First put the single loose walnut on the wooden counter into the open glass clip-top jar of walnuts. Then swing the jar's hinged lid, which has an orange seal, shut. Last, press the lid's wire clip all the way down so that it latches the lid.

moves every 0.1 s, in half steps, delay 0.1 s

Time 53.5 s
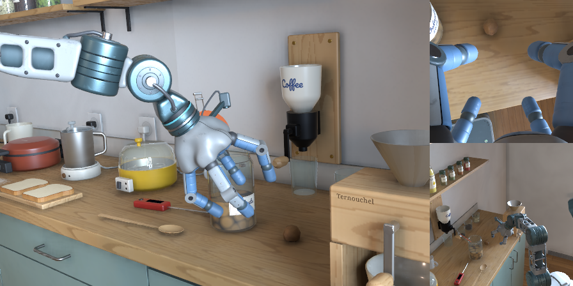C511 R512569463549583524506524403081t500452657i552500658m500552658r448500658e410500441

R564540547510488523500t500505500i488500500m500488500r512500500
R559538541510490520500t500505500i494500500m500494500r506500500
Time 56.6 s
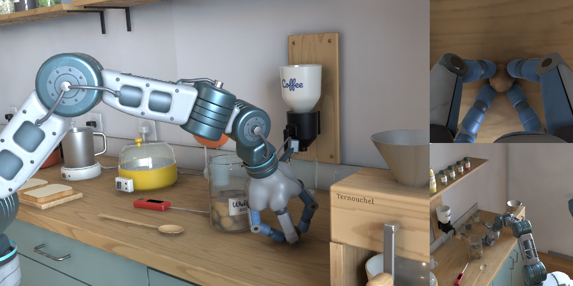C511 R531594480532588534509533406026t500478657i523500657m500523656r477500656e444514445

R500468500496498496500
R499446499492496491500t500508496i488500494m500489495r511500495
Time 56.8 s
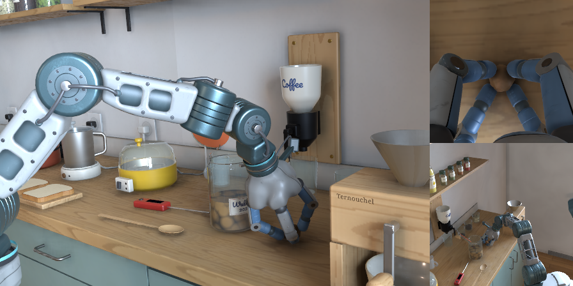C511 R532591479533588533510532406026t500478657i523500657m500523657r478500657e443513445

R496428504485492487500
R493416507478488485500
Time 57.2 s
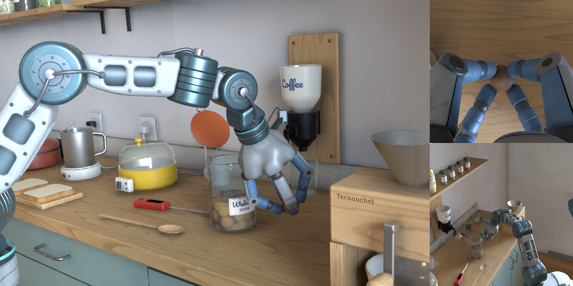C511 R530574481540589524520517404026t500478657i523500657m500523657r477500657e435508448

R473408527473482492500t500510496i485500493m500485494r514500494e468492527
R466412534477480499500t500511495i484500492m500484492r516500493e486498526
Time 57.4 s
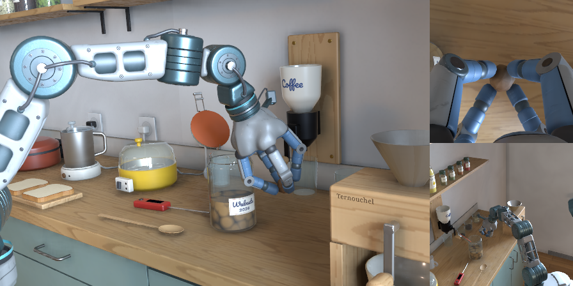C511 R528565483542589518527507404026t500478657i523500657m500523657r477500657e432507450

R460420542481478509500t500512494i483500491m500483491r516500492
R458428546484476518500
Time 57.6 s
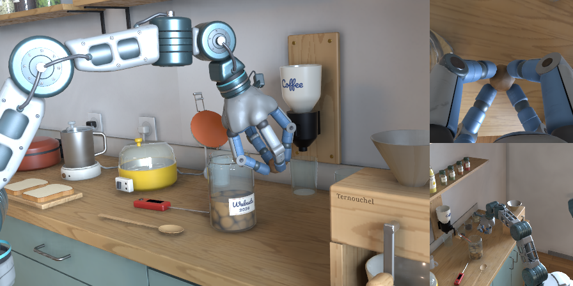C511 R523556487538591515534502406025t500478657i523500657m500523657r477500657e431507453

R454444553485478525500i483500492m500483492
R445456561486482529500e559534547
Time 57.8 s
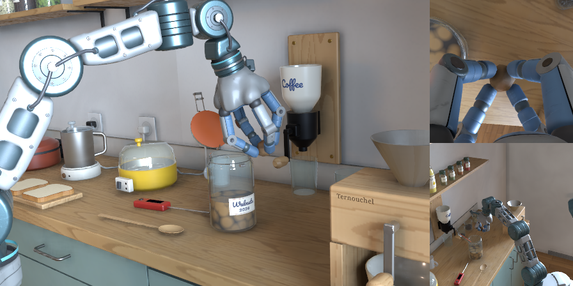C511 R518549492530595513542500409025t500478657i523500657m500523657r478500657e436508456

R440472565487488531500e560538548
R442488561487492528500e555532542
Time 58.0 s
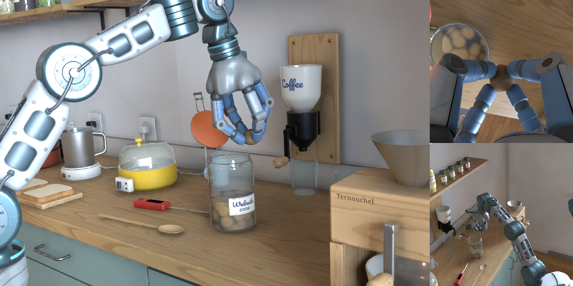C511 R511546499519598510546500411025t500478657i523500657m500523657r478500657e442512461

R457500545490496522500e542524535
R469504531494498517500
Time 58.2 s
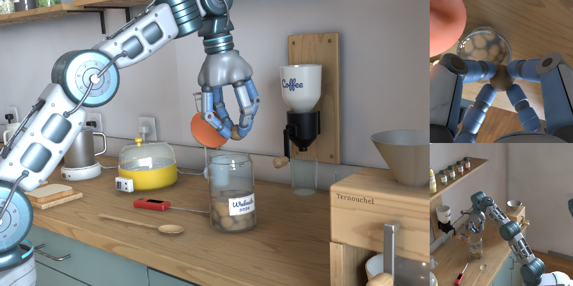C511 R506546504511599506548500412025t500478657i523500657m500523657r478500657e446515464

R482504519
Rt500509496i486500493m500485493r514500493
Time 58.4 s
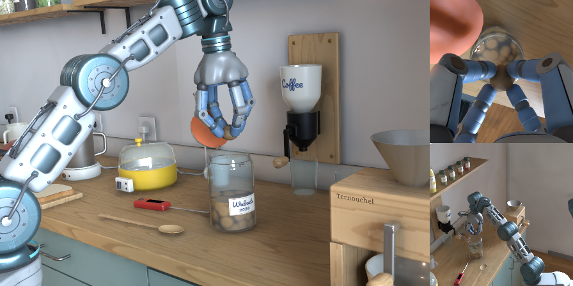C511 R504546506508600505548501412025t500478657i523500657m500523657r478500657e448516466

R500502500t500508497i488500495m500488495r511500495
hold
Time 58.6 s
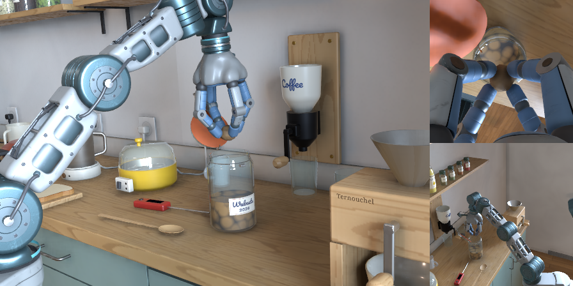C511 R504546507507600505548501412026t500478657i523500657m500523657r477500657e448516466

Rt500508497
R500502500499500501500
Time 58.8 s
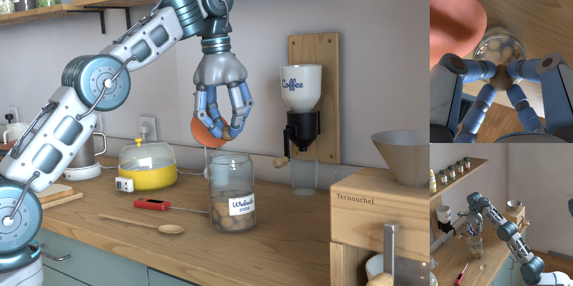C511 R504546507507600505548501412026t500478657i523500657m500523657r477500657e448516466

R500508500
R501518499498502504500
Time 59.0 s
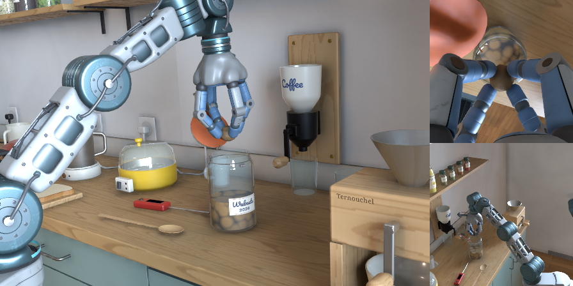C511 R504547507507600505548501412026t500478657i523500657m500523657r477500657e448516466

R499530499495502507500
R501538499494502508500
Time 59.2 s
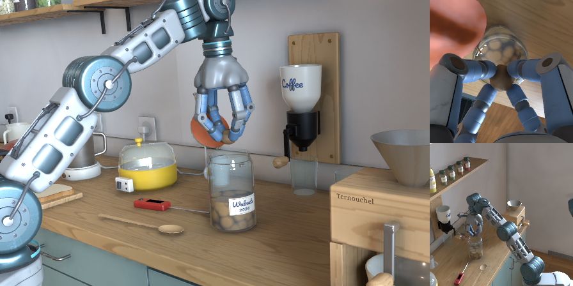C511 R504550506504600503547501412026t500478657i523500657m500523657r477500657e448517467

R501540499495500507500
R500534500497500506500t500506498i491500497m500491497r508500497
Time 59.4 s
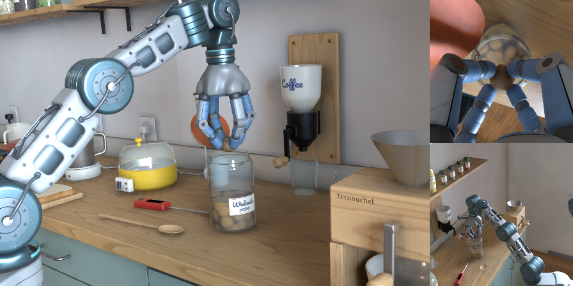C511 R504555506501600501547500412026t500478657i523500657m500523657r477500657e449518467

R499524499497500503500t500502499i498500499m500498499r502500499
R501514499t500499500i501500500m500501500r499500500
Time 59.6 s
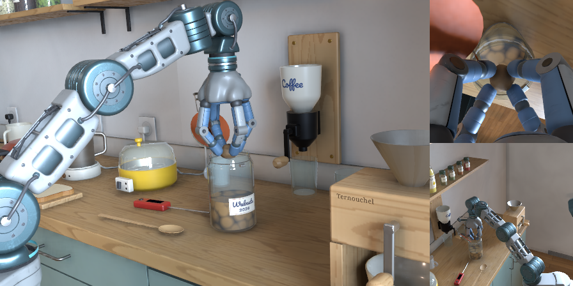C511 R504557506500600500547500412027t500478658i524500657m500524657r477500657e449518467

R500506500t500497500i503500500m500503500r497500500
Rt500494500i505500500m500505500r495500500
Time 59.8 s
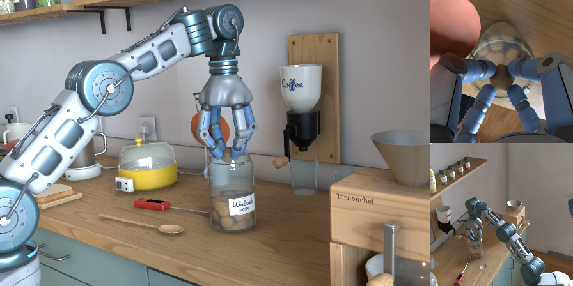C511 R504558506500600500547500412030t500476658i525500658m500525657r475500657e448518467

Rt500493500i505500500m500506500r494500500
Rt500496500i503500500m500503500r497500500
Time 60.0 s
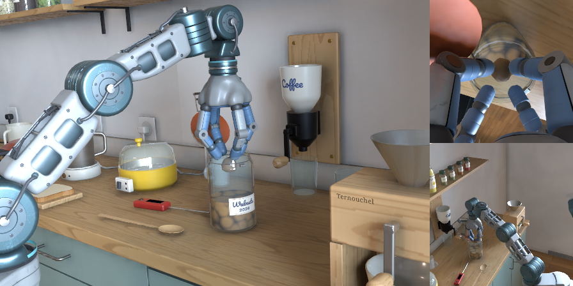C511 R504558506500600500547500412037t500472658i528500658m500528657r473500657e448518467

Rr498500500
Rr498500501
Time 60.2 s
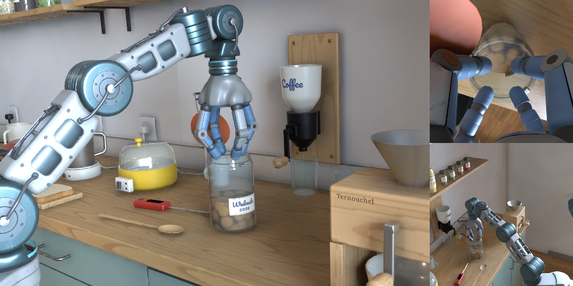C511 R504558506500600500547500412039t500470658i530500658m500529657r472500657e448518467

hold
Rm500501501r497500501
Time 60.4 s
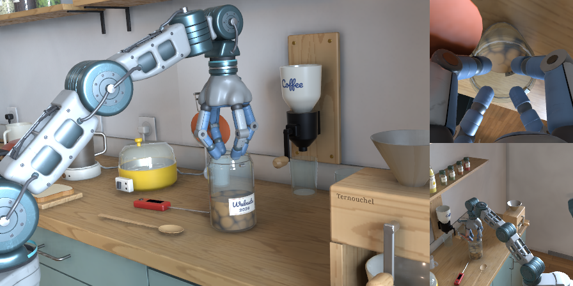C511 R504558506500600500547500412039t500470658i529500658m500529657r472500657e448518468

R500494497
R500482497501500499500t500499500i501500500m500502501r495500501
R496462496504500496500t500494500i506500500m500509501r488500502
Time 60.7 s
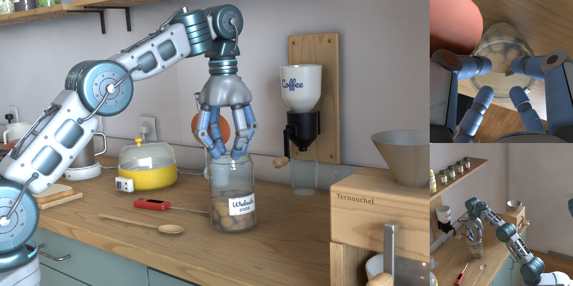C511 R504557506500600500547500412039t500470658i530500658m500529657r472500657e449518467

R490440495508500490500t500497500i503500500m500504500r495500501
R480422496511500485500t500489500i512500500m500512500r489500500
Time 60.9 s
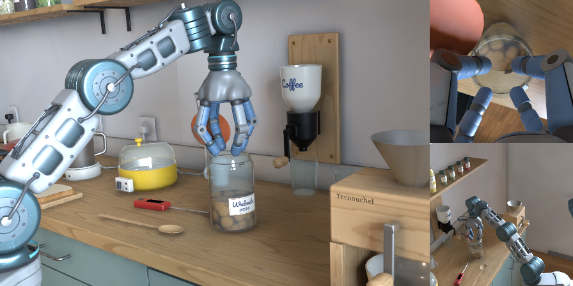C511 R504552506502600502547501412047t500467658i532500658m500533658r465500658e447516466

R469414499512500481500t500488500i512500500m500511499r490500499e450470486
R460422507515500481500t500489500i511500500m500511500e441472489
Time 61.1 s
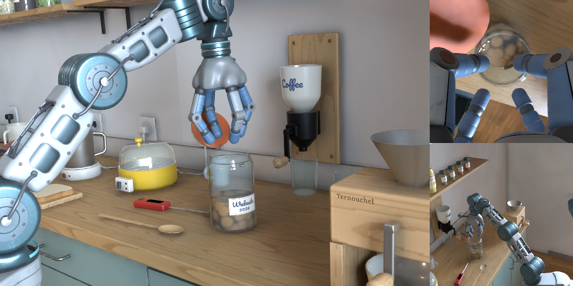C511 R502544505509599506547502412056t500462658i537500658m500538658r461500658e442512465

R458440516515500484500t500488500i512500500m500512500r489500500
R465466527510500488500i510500500m500509500r491500500
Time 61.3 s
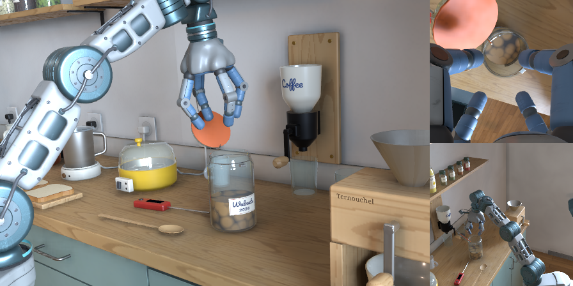C511 R497536507515598512547503412071t500455658i544500658m500545658r455500657e436510464

R471492537507500493500t500488500i512500500m500512500r488500500
R477522537503500500500i510500500m500509500r490500500
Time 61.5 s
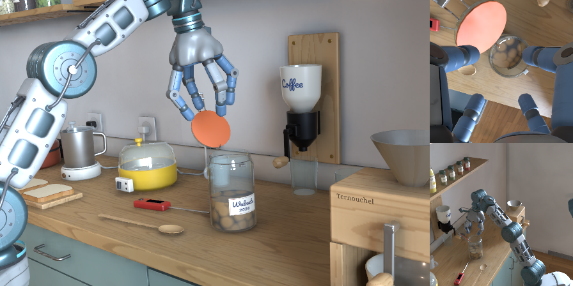C511 R494533510519597515547505412083t500448658i551500658m500551658r449500658e432509464

R486546529498500504500t500489500i510500500m500510500r489500500
R497554511497500506500t500491500i510500500m500510500r490500500
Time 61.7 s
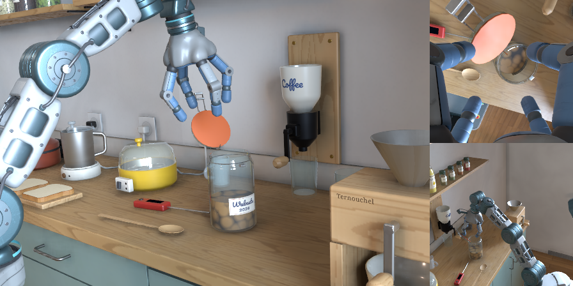C511 R491538514518597516547505412098t500441658i558500658m500558658r442500658e430509465

R508550490496500504500t500482500i519500500m500519500r481500500
R517530468496500501500t500483500i519500500m500519500r481500500
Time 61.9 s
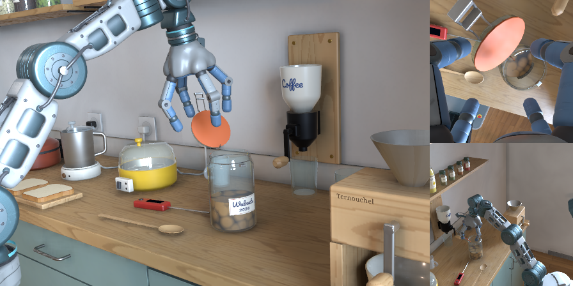C511 R491542514517598515547505412108t500435658i563500658m500563658r437500658e429509465

R525510453
R529492449497500500500m500507499
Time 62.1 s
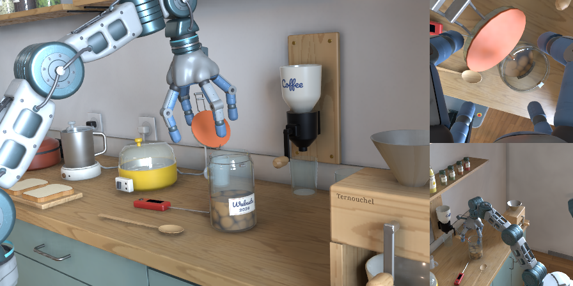C511 R494545511516598513547504412134t500423658i576500658m500575658r424500658e428509463

R531482450494500500500
R533482451496502501500t500501500e532504487
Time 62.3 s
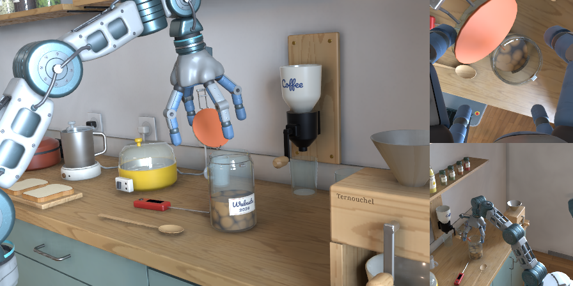C511 R496543506516598512547503412141t500419658i579500658m500579658r420500658e431508461

R535490452496502504500
R536504459493500507500
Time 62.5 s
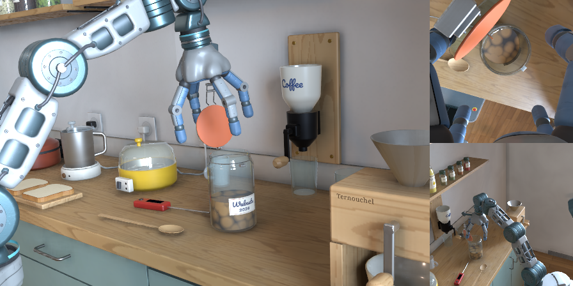C511 R500541500516598511547502412141t500419658i580500658m500580657r420500658e434509460

R540520464491500508500
R538530471492500510500
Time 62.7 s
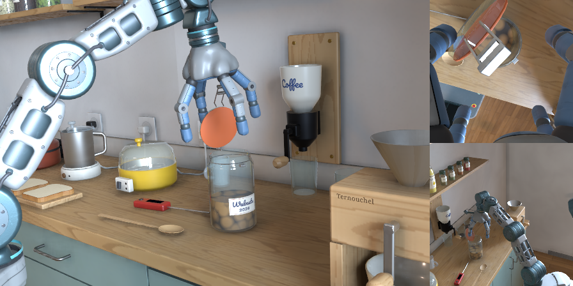C511 R504542496513599508547501412141t500419658i580500658m500580657r420500658e439510460

R531538477494500511500
R526538484494500511500
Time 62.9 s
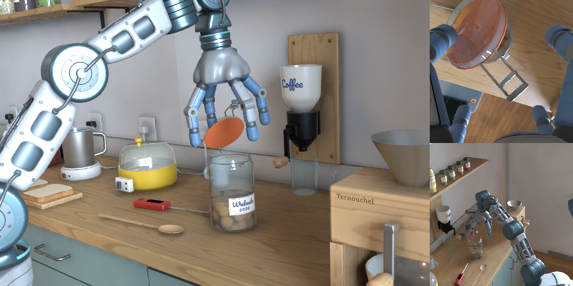C511 R507546493510599505547500412141t500420658i580500658m500580657r420500658e444512459

R520534492495500510500
R510518505495500507500
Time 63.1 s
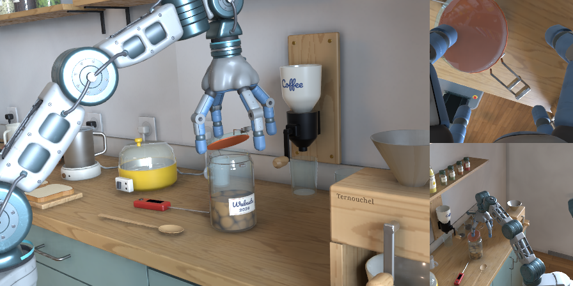C511 R510550491506600503547500412141t500420658i580500658m500580657r420500658e448514460

R498500521497500506500t500499500i501500500m500501500
R487490536
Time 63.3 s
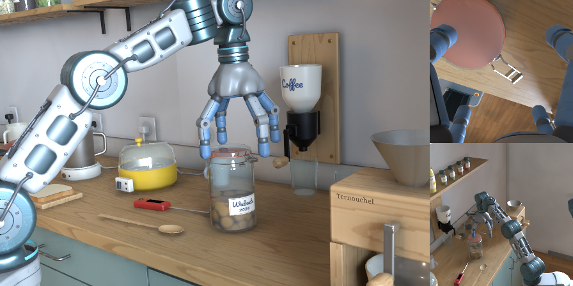C511 R510551492503600502547500412141t500420658i580500658m500580657r420500658e450515461

R478490550
R474494548
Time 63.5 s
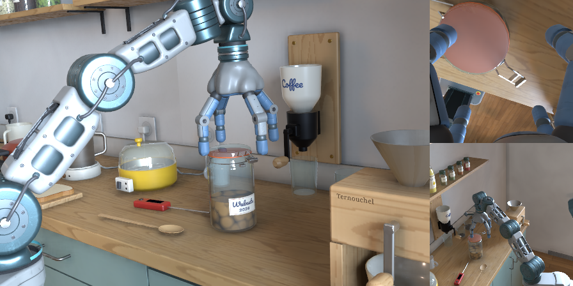C511 R509550496502600501547500412142t500419658i580500658m500580657r420500658e451516463

R480500537e492496512
R491500519501500499500
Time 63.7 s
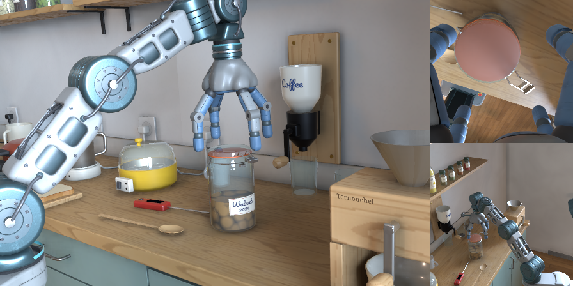C511 R506550502503600501547500412142t500419658i580500658m500581657r420500658e450516465

hold
R499500501
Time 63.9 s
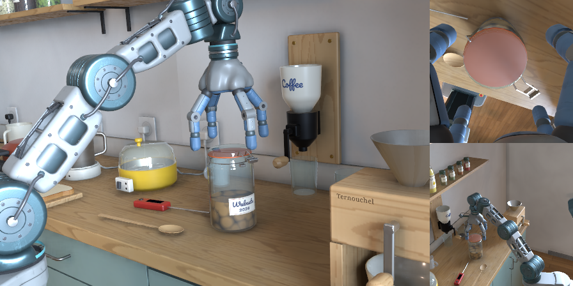C511 R505550503503600502547500412142t500419658i580500658m500581657r420500658e450515465

hold
hold
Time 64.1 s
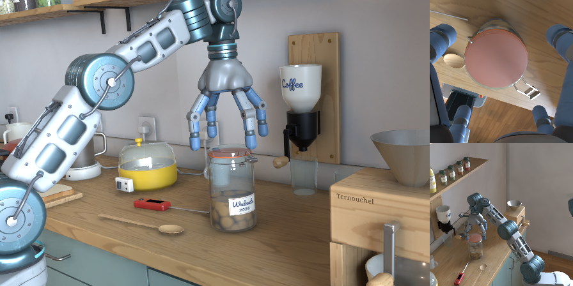C511 R505550503503600502547500412142t500419658i580500658m500581657r420500658e450515465

R501506501
R501516501500500503500t500501500i501500500m500499500
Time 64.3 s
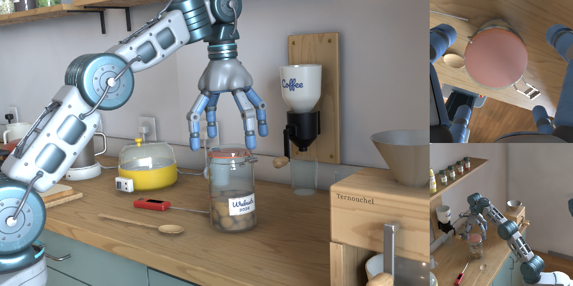C511 R505550503503600502547500412142t500419658i580500658m500581657r420500658e449515465

R504532502498500504500t500505501i493500501m500492502r507500501
R504542502497500506500t500504500i496500500m500495500r504500500
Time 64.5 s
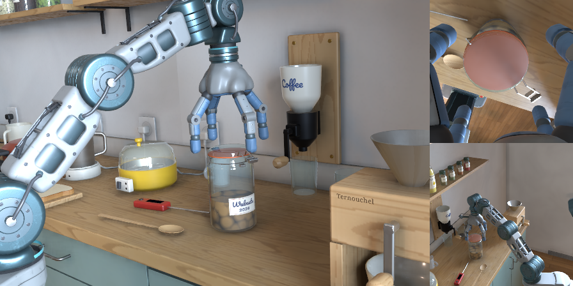C511 R506553503502600501546501411139t500420658i580500658m500579658r421500658e450516465

R504544502t500504500m500496500
R503542500t500503499i498500499m500498499r503500499
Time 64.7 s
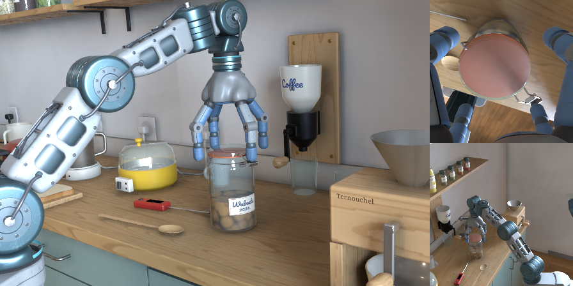C511 R506558504500600500547500412133t500423658i576500658m500575658r424500658e449517466

R500538500t500504499i497500499m500497499
R497536503t500509500i491500500m500491500r509500500
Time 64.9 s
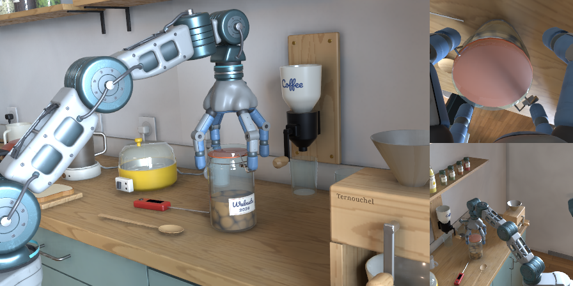C511 R506563504500600500547501412127t500427657i574500658m500573657r427500658e448516466

R497532506t500502500i499500500m500498500r501500500
R497526506t500507501i490500501m500490501r511500501
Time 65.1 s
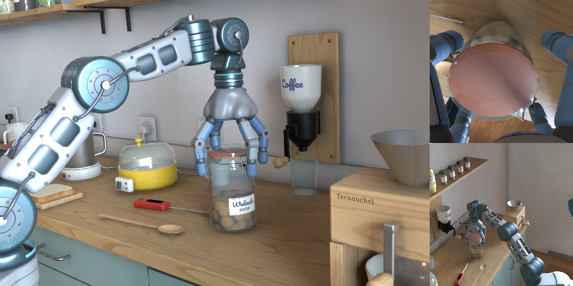C511 R506566504500600500547500412121t500430657i571500658m500570658r430500658e447517466

R498516504t500516500i476500499m500476499r524500499
R498508504t500526498i462500496m500463496r538500496
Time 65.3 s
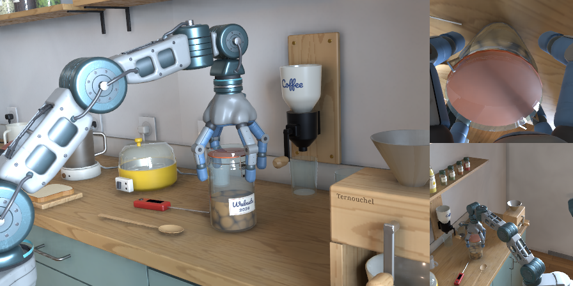C511 R506568505500600500547500412111t500434658i563500658m500564658r438500658e446517466

R500504503t500524497i467500494m500466494r533500494
Rt500518498i484500497m500474496r517500497
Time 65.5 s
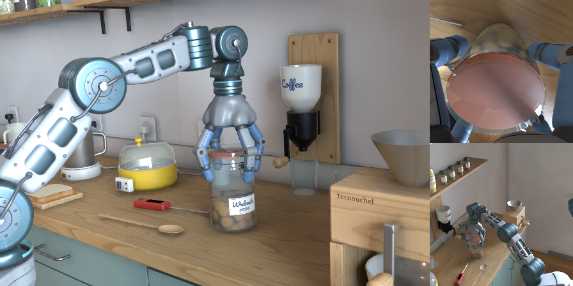C511 R506568505500600501547501412106t500436657i554500658m500561658r446500658e446517467

Rt500511500i494500500m500484499r507500499
Rt500512500m500483499r508500499
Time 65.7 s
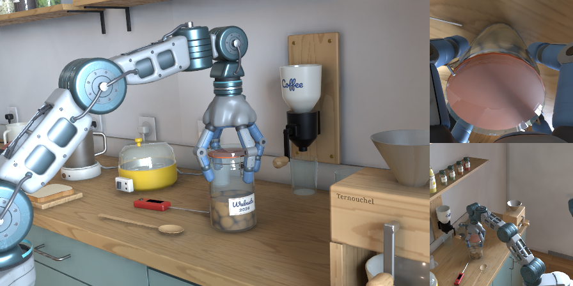C511 R506568505500600501547501412107t500435657i554500658m500561658r446500658e446517467

Rt500521498i481500497m500471495r520500496
Rt500523498i478500496m500469495r523500496
